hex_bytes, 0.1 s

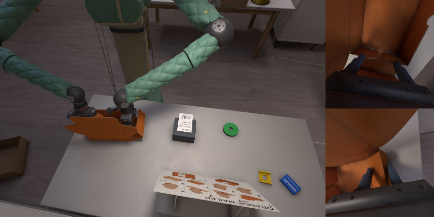R -422 897 495, 15 90 -40, -98 18 4, 42. L -199 873 515, 0 100 0, 4 0 100, 84. Base. Camera 959, -2 82 57, 100 3 0

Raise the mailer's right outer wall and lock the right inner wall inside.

7F57F98167A88387CF9EC7FB7FF802800800800393800800800
